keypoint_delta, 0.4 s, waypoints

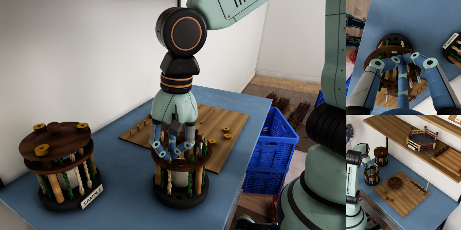R -4 289 372, -6 100 -1, -87 -5 50, 2, tips 0 -6 146, 10 4 146, -10 4 146. Base. Camera 1258, 0 47 88, 100 0 0

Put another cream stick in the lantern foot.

R501507500495500502503500498t500501500i494497497m505498498 B500500500
